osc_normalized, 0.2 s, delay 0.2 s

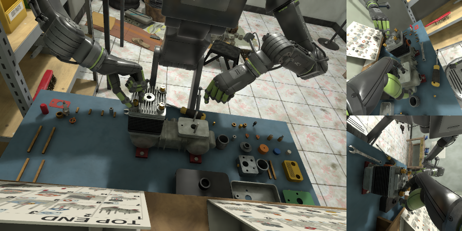R 466 -182 221, 46 48 -75, -72 69 0, 9, tips 13 29 124, 16 64 125, 7 42 70, -10 40 63, -22 40 56. L 371 73 182, 0 0 -100, -31 95 0, 39, tips 15 -10 124, 15 -84 125, 7 -43 74, -10 -40 66, -21 -39 60. Base. Camera 891 -154 662, -66 13 -74, -1 98 18

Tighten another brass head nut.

[-0.002, -0.015, 0.009, 0.021, -0.005, 0.335, 0.77, 0.000, 0.000, 0.000, -0.004, 0.007, -0.001, 0.000, 0.000, 0.000, 0.000, 0.000, 0.000, 0.000, 0.000, 0.000, 0.000, -0.001, 0.000, 0.000, 0.000, 0.000, 0.18, 0.000, 0.000, 0.000, 0.000, 0.000, 0.000, 0.000, 0.000, 0.000, 0.000, 0.000, 0.000, 0.000, 0.000, 0.000, 0.000, 0.000, 0.000]
